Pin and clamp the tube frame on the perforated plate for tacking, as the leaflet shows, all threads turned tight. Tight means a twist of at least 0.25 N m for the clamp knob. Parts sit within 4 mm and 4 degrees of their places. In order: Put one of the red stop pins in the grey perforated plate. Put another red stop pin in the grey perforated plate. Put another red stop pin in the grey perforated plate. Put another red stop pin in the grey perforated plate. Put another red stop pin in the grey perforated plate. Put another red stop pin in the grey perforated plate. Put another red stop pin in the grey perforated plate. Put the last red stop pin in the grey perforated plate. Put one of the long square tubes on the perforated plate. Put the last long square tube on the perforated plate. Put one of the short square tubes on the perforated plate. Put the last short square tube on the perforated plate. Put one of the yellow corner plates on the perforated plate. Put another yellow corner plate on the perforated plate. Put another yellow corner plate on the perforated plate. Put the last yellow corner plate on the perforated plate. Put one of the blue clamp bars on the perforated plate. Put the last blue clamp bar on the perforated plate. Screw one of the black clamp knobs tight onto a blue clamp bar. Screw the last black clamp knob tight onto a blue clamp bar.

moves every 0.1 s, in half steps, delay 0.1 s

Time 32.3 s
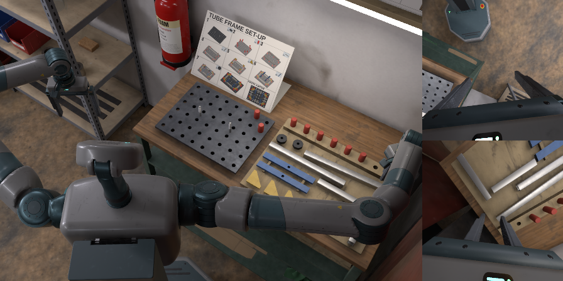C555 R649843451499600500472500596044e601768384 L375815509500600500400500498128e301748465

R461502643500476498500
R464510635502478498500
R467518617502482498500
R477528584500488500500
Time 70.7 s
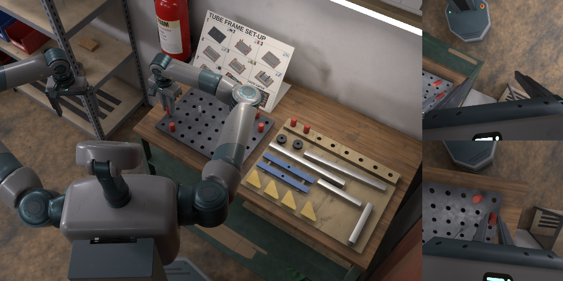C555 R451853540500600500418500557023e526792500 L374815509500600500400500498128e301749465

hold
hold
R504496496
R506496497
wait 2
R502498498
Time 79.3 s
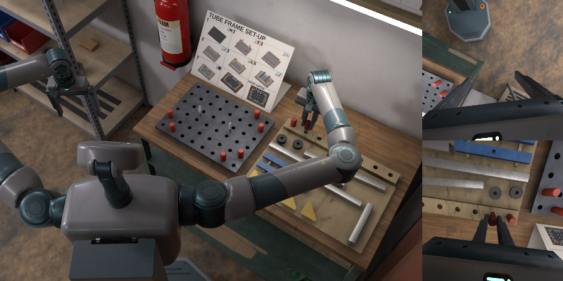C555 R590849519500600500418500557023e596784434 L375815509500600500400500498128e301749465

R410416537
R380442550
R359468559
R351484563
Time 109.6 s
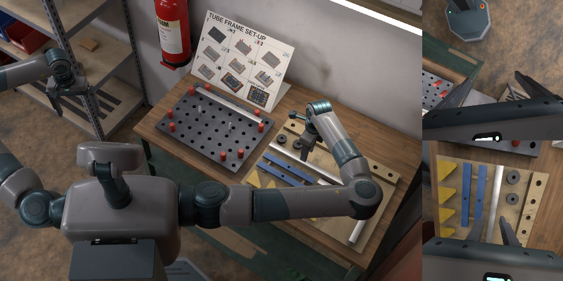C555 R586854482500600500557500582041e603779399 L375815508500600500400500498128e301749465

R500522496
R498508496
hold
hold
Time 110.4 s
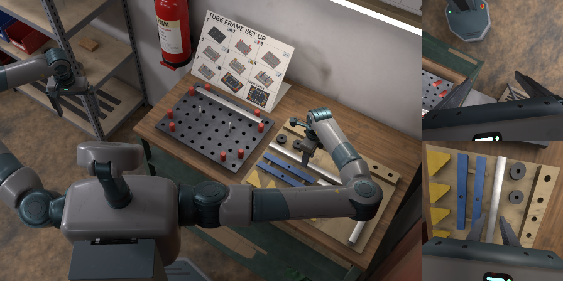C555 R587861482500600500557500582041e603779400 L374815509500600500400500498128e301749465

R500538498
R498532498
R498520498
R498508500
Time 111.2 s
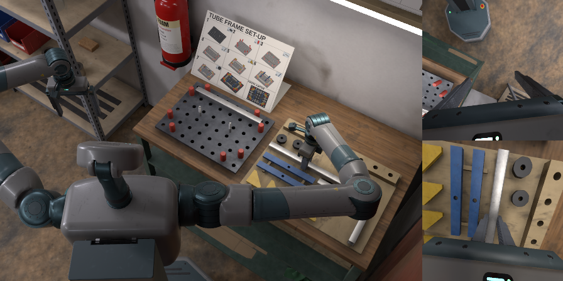C555 R587867482500600500557500582025e603780401 L374815509500600500400500498128e301749465

R498494498
R498480498
R498460498
R494424499
R484396502
R457382509
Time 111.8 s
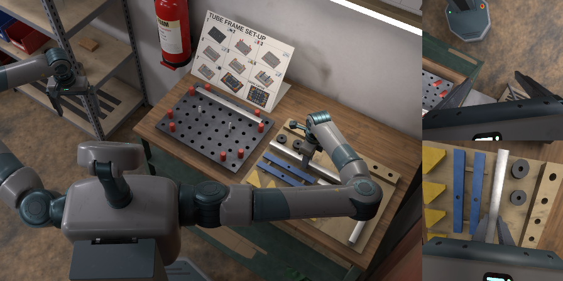C555 R587860482500600500557500582025e603778399 L375815509500600500400500498128e301749465

R428388518
R392414531
R365444538
R347472542e486524615 Le502500502
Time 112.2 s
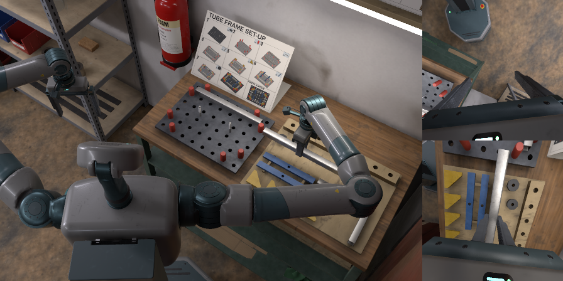C555 R574843486500600501557500582025e602780408 L375815508500600500400500498128e301749465

R341486543e479522624
R339492543500500500500e469518636
R339494541
R339494541
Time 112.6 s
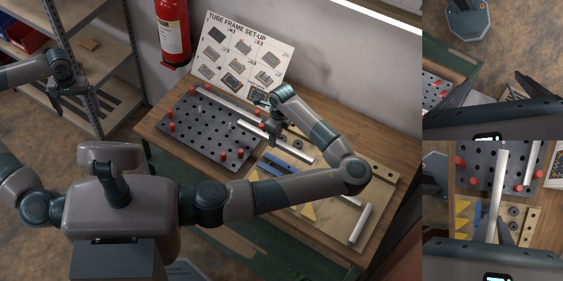C555 R548842494501600500558500582025e598784429 L375815509500600500400500498128e301749465

R341494541
R341494543
R341496543
R339498543e405512641
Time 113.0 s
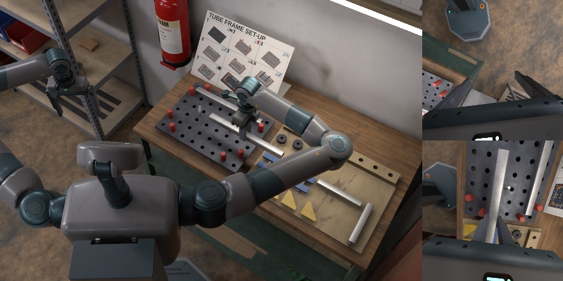C555 R521841501501600500558500582025e586788455 L374815509500600500400500498128e301749465

R341502541e397510632
R351514538e391514619
R368530532e399524598
R405550524
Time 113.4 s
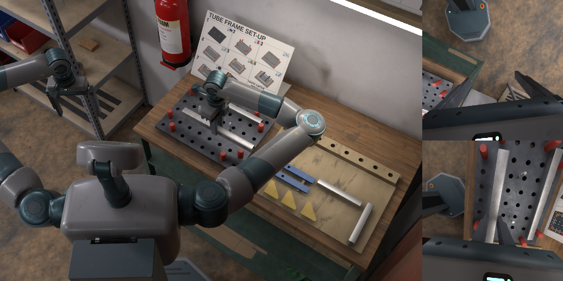C555 R495843509501600500558500582025e568790476 L374815509500600500400500498128e301748465

R444568512
R475572503
R492564497
R499548494
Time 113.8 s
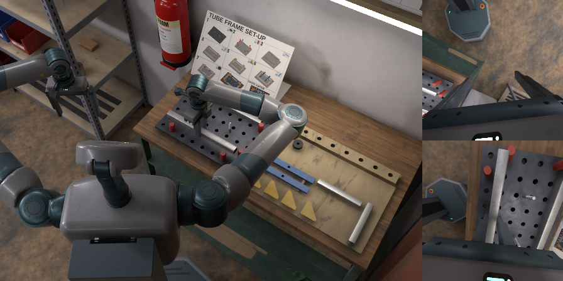C555 R484855512501600500557500582025e562797479 L374815509500600500400500498128e301749465

R497532492
R495520489
R495512489
hold
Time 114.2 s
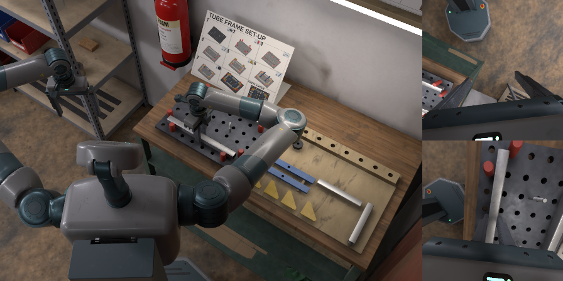C555 R484861511500600500557500582025e562800479 L374815509500600500400500498128e301749465

R499500494
hold
hold
R498500496500500500511
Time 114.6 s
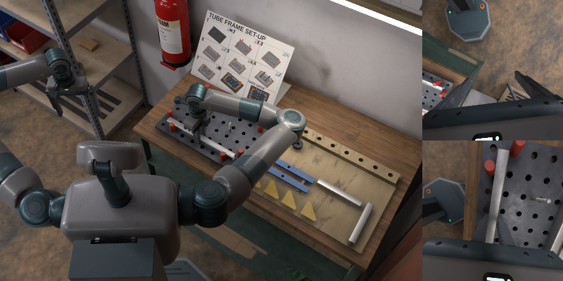C555 R484862510500600500557499582025e562800479 L374815509500600500400500498128e301749465

hold
R500500496
hold
R502490498
R502474498
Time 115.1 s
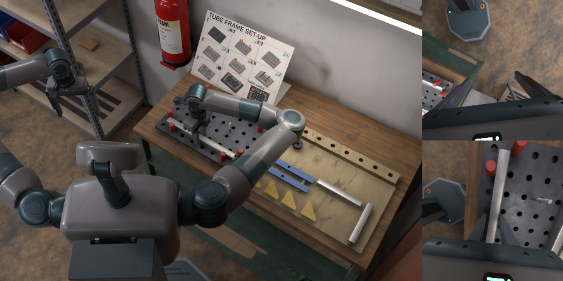C555 R483862510500600500557500582036e562800479 L374815508500600500400500498128e301749465

R502448498
R502424496
R519416490500500500505
R547420477
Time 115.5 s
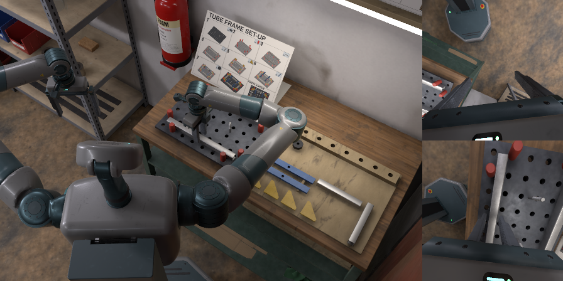C555 R484853510500600501557499582036e563795479 L374815509500600500400500498128e301749465

R583440461
R615460444e594466411
R636478434
R646488429
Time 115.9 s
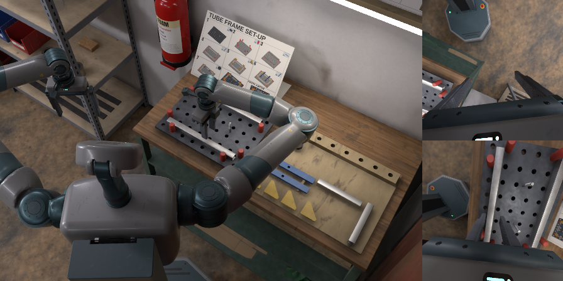C555 R498843503500600501557499582041e577789466 L374815509500600500400500498128e301749465

R649494427
R650498430
R648498429
R648498429
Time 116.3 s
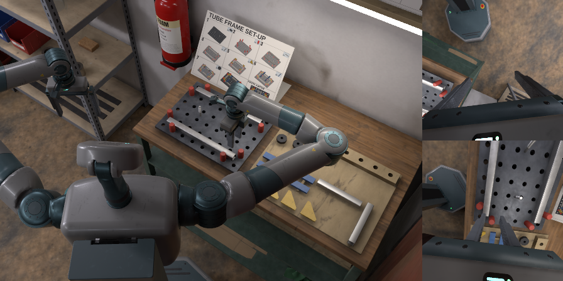C555 R523843492500600501557499582041e594786439 L374815508500600500400500498128e301749465

R649498427
R648498429
R648498429
R648498429
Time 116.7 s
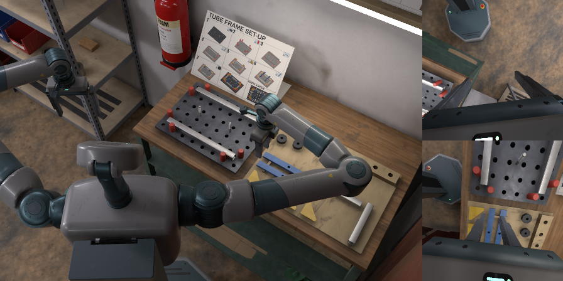C555 R549843480500600500557500582041e602781409 L374815508500600500400500498128e301749465

R648498429
R648496429e496474367
R648496429
R646498429
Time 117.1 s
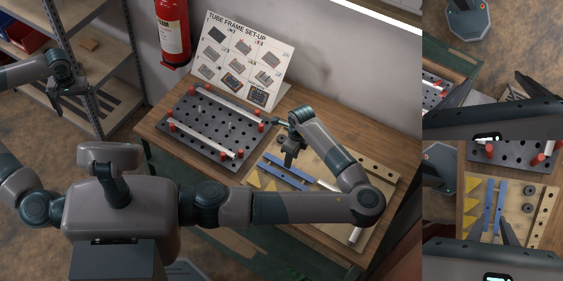C555 R574843468500600500557500582041e602775385 L374815508500600500400500498128e301749465

R646504429
R644512429
R634530434e486492444
R613556444
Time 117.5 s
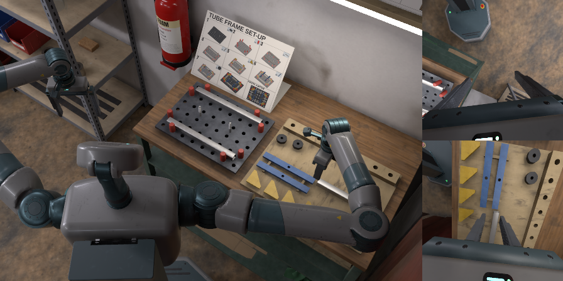C555 R599844456499600500557500582041e599771370 L375815508500600500400500498128e301749465

R583574461
R549576477
R521558488
R505532494
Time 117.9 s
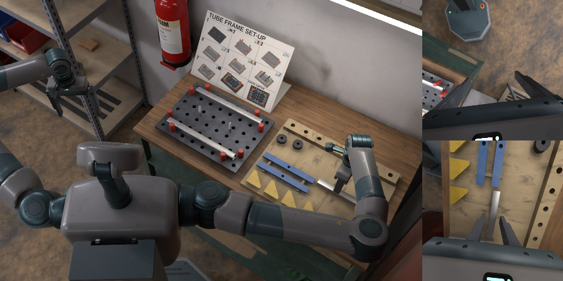C555 R613856450499600500557500582041e598772368 L375815508500600500400500498128e301749465

hold
hold
hold
hold
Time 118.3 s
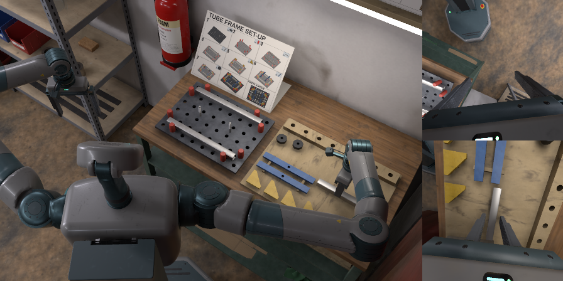C555 R614859450500600500557500582041e598772368 L374815508500600500400500498128e301749465

R498498500
hold
R498498500
R498498500
hold
R498498500
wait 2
R500510498500502500500
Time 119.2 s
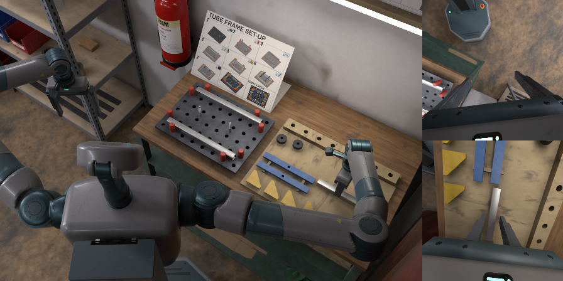C555 R614859450500600500557500582041e598772368 L375815509500600500400500498128e301749465

R500522498
R500534498
R500538498
R498532498
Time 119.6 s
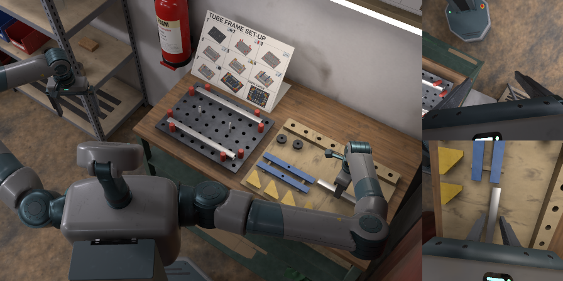C555 R614864450500600500558500582041e599772370 L375815509500600500400500498128e301749465

R498520496
R498508498
R498502498500500500460
hold
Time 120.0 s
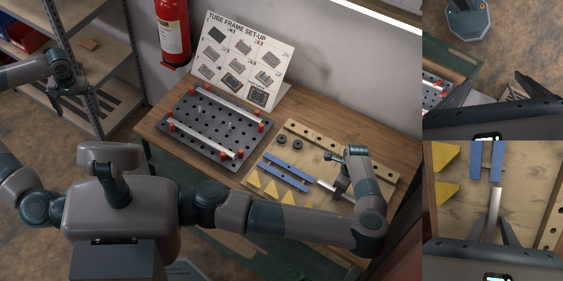C555 R614867450500600500558500582030e599772371 L375815508500600500400500498128e301749465

hold
hold
R498494498
R498482498e499504494
R498462498e499506494
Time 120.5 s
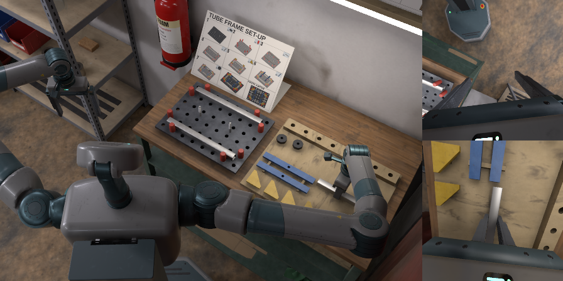C555 R614867450500600500558500582025e599772370 L375815509500600500400500498128e301749465

R496430500500506500500
R489402505500516500500
R468388519500528500500
R444392536500538500500
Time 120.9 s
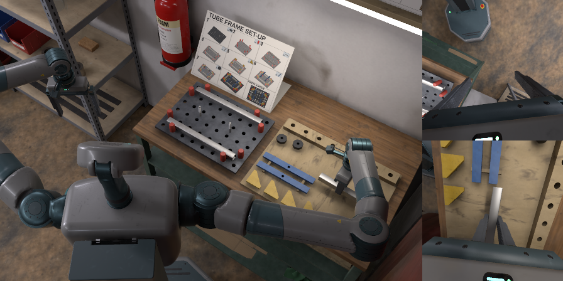C555 R612853451500600500564500577025e598772368 L375815508500600500400500498128e301749465

R413416557500548500500e512510541
R392442573500554500500
R377468581500560500500
R370484587500562500500
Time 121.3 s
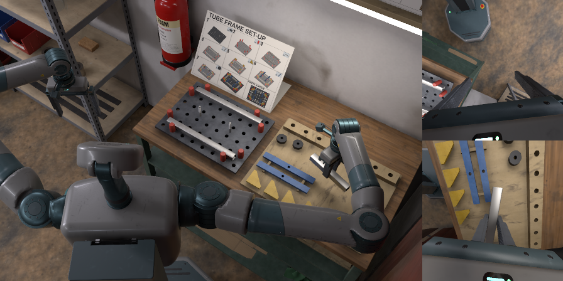C555 R596842463501600500584500554025e601773377 L375815509500600500400500498128e301749465

R366494586500566502500
R366496586502568502500
R366496586502568502500
R368496587502568500500
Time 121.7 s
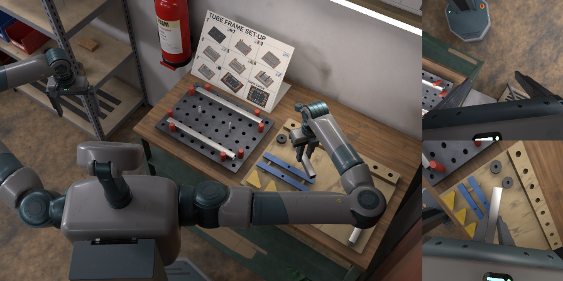C555 R574842478500600500598500518025e603777398 L375815509500600500400500498128e301749465

R366496588500568500500
R368498589500568500500
R366498588500564500500e465528661
R368500587502562500500e456528652
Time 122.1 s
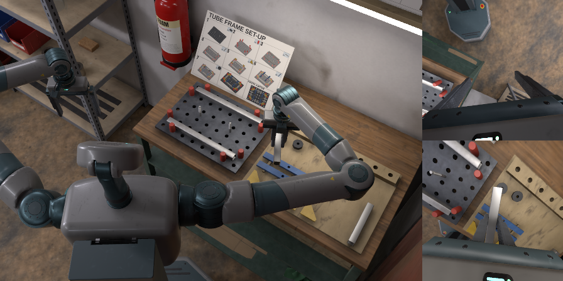C555 R552842493500600499598500479025e599784424 L375815509500600500400500498128e301749465

R373508583502558500500e446524647
R381520578502552500500e441526635
R407540559502542500500
R437552540502530500500
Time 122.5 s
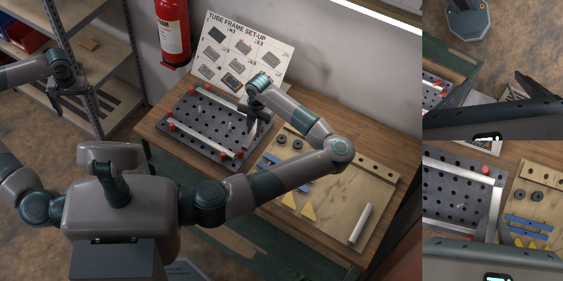C555 R532845507500600499586499449025e590788446 L374815509500600500400500498128e301749465

R468550519502518500500
R487538505
R498520498
hold
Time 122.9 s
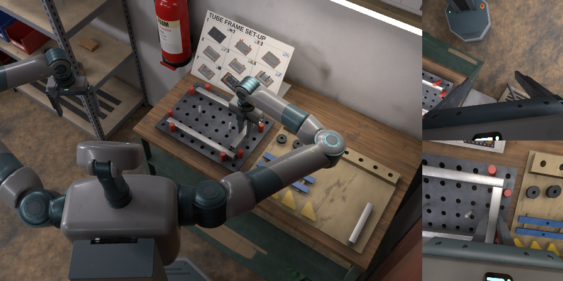C555 R528853509500600500582500443025e588791450 L374815508500600500400500498128e301749465

hold
hold
hold
R498496498
hold
R498496496
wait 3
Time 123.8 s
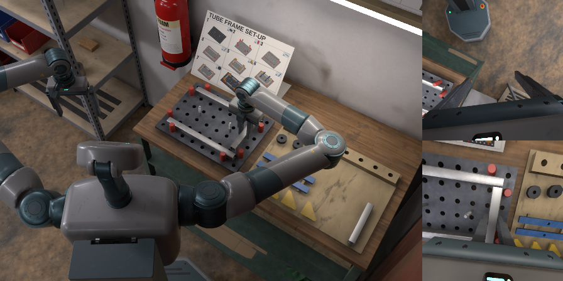C555 R528853509500600500582500443025e588791450 L374815509500600500400500498128e301749465

hold
R502496500
R504496502
R504498502
R502500500
R500506498
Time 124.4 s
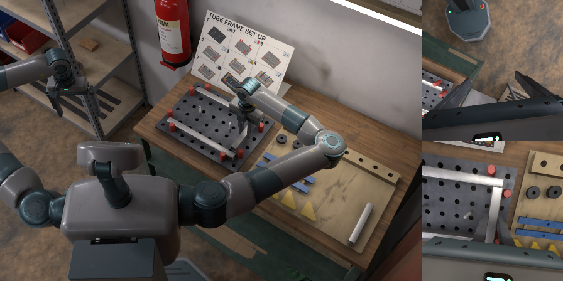C555 R529853510500600500582500443025e589792450 L374815509500600500400500498128e301749465

R500508498
R500510498
R500510498
R498510498
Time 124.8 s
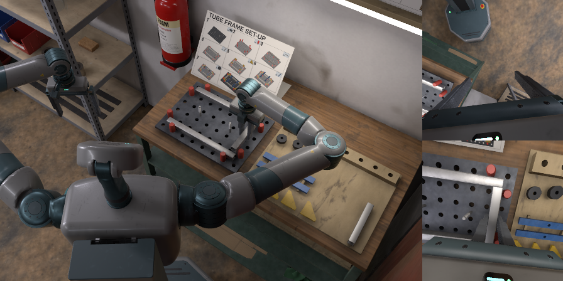C555 R529855510500600500582500443025e589792449 L374815509500600500400500498128e301749465

R498510496
R498512496
R500512496
R500512498
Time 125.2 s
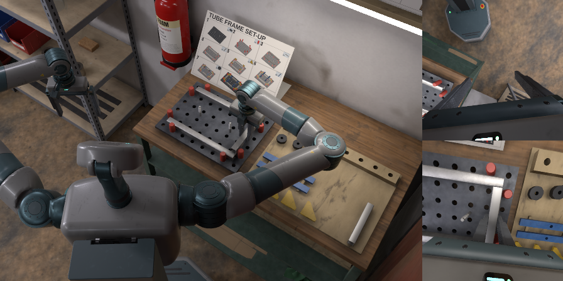C555 R529858510500600500582500443025e589793449 L374815509500600500400500498128e301749465

R500510498
R500510498
R500510498
R500508496
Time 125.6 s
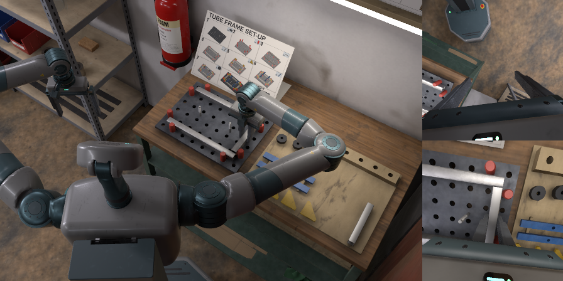C555 R529860510500600500582500443025e589794449 L374815509500600500400500498128e301749465

R503506494
hold
hold
R500498498500500500500
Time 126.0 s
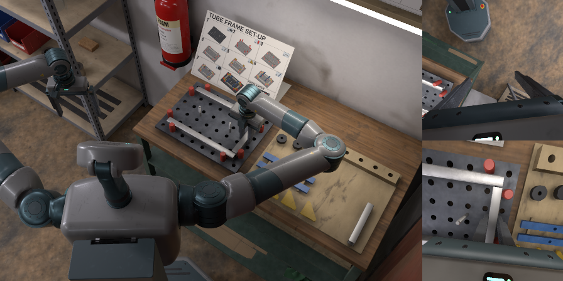C555 R529862509500600500582500443025e589794448 L374815509500600500400500498128e301749465

hold
hold
R500500498500500500511
hold
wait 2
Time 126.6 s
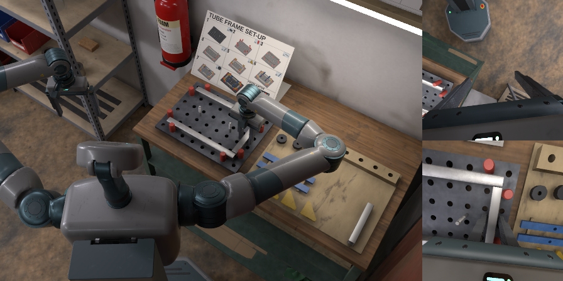C555 R530862509500600500582500443036e589795448 L374815508500600500400500498128e301749465

R498494498
R498480498
R498460498
R500434496
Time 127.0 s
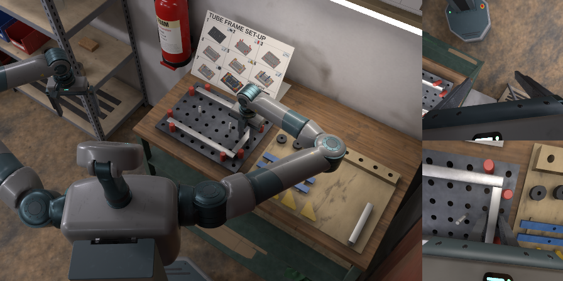C555 R530860509500600500582500443036e589794448 L374815509500600500400500498128e301749465

R507416491500500500505
R529414471
R554428447
R585450419
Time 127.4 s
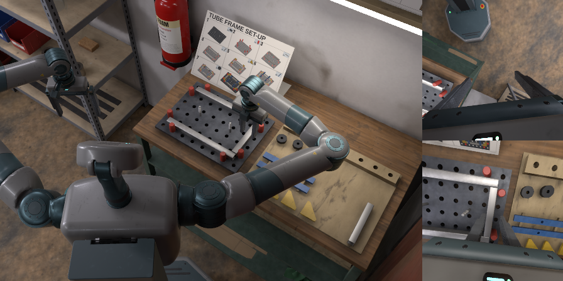C555 R534846506500600500582500443041e592789444 L374815509500600500400500498128e301749465

R607470399
R621486388
R623494384
R623496384500498500500
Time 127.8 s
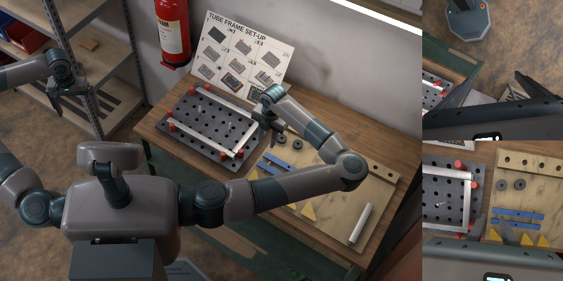C555 R553843488500600500582500443041e601783418 L375815508500600500400500498128e301749465

R623496384
R621496384
R623498384e491460342
R623498384e481468353
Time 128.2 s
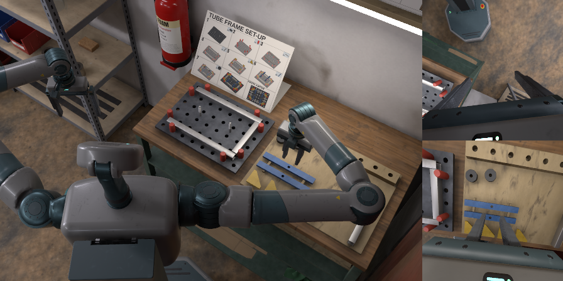C555 R574843469500600501583501444041e602775388 L374815508500600500400500498128e301749465

R623498384498498500500
R623498384
R623498384
R623496384e461478391
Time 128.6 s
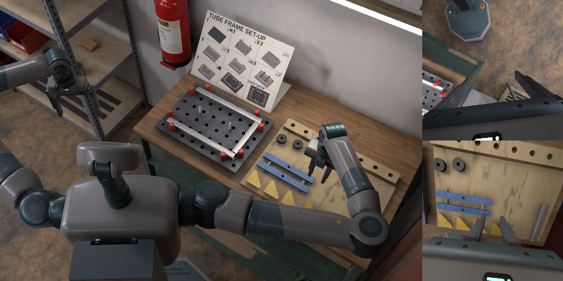C555 R595843449499600500583501444041e597770364 L375815508500600500400500498128e301749465

R623498384e462490403
R621504384500498498500e464494420
R619518388e469498434
R605544401e477502453
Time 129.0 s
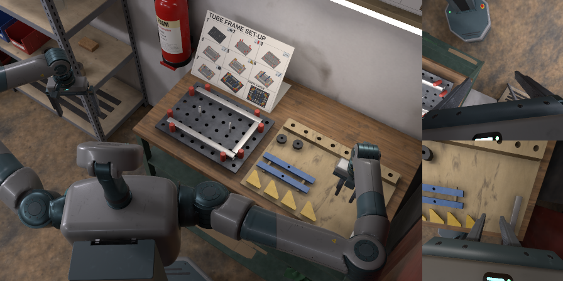C555 R616844430499600500583501445041e591768349 L374815508500600500400500498128e301749465

R585566421e489514475
R554576447e497520490
R529572471
R509548487
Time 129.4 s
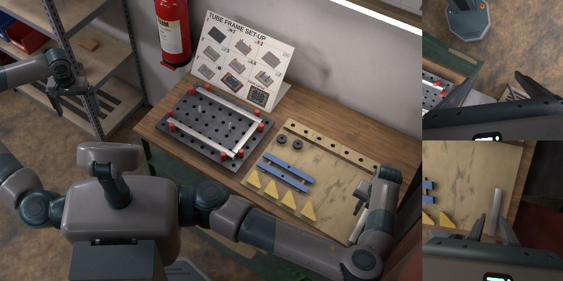C555 R628856419499600500584501445041e589771346 L375815508500600500400500498128e301749465

R503522494
R498504498
hold
hold
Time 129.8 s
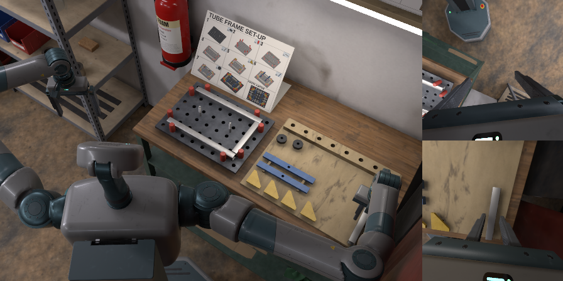C555 R628859419500600500584500445041e589771346 L374815508500600500400500498128e301749465

hold
R500498502
R502498504 B498502500
R505496511 B495504500
R508496515 B492506500
R512494517 B490507500
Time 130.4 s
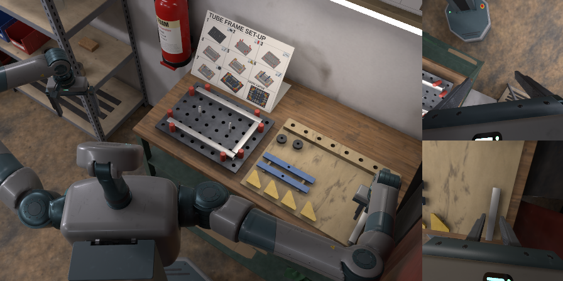C555 R628859419500600500584500445041e589771346 L374815507500600500400500498128e300749463

R516498522 B489508500
R519498526 B488508500
R519498528 B489508500
R519498526 B489508500
